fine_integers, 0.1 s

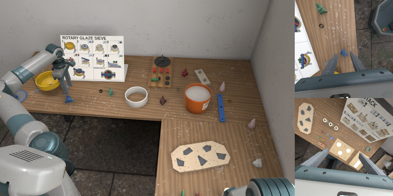R 484 -244 399, 0 0 -100, -8 -100 0, 128. L 185 831 126, 0 0 -100, -50 -86 0, 52. Base. Camera 230 -306 1096, 26 64 -72, 91 -41 -3
48370,-24355,39867,31343,-1324,-37,12800,18484,83118,12635,30301,-8178,-45,5181,0,0,0

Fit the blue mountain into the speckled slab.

48370,-24336,39874,31344,-1323,-32,12800,17034,83984,10126,30308,-8183,-26,4498,1,0,1
